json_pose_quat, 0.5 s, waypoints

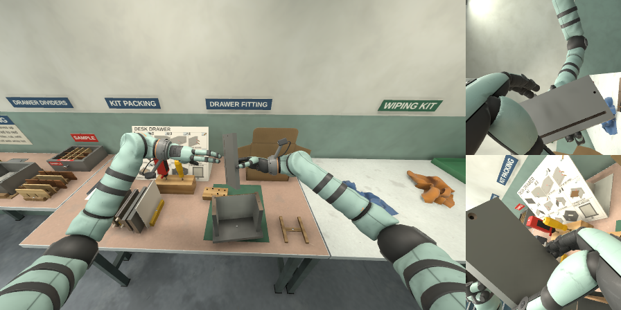R 512 16 311, -44 88 15, 75 46 -48, 74, tips 12 -3 105, 17 83 105, 3 84 105. L 505 98 326, 38 -69 -61, 46 72 -53, 81, tips 12 18 99, 18 -97 99, 4 -97 101. Base. Camera 126 3 632, 81 3 -59, 3 -100 0
{"right": {"position": [0.512, 0.016, 0.311], "rotation": [0.726, -0.470, -0.449, -0.225], "gripper": 0.074, "thumb": [0.012, -0.003, 0.105], "index": [0.017, 0.083, 0.105], "middle": [0.003, 0.084, 0.105]}, "left": {"position": [0.505, 0.098, 0.326], "rotation": [0.275, 0.151, 0.884, -0.345], "gripper": 0.081, "thumb": [0.012, 0.018, 0.099], "index": [0.018, -0.097, 0.099], "middle": [0.004, -0.097, 0.101]}, "base": [0.000, 0.000, 0.000]}

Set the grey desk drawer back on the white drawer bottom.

{"right": {"position": [0.511, -0.002, 0.302], "rotation": [0.614, -0.543, -0.546, -0.171], "gripper": 0.060, "thumb": [0.016, 0.048, 0.097], "index": [0.016, 0.050, 0.105], "middle": [0.004, 0.064, 0.104]}, "left": {"position": [0.499, 0.129, 0.296], "rotation": [0.159, 0.054, 0.953, -0.253], "gripper": 0.080, "thumb": [0.013, 0.019, 0.098], "index": [0.018, -0.098, 0.099]}, "base": [0.000, 0.000, -0.001]}
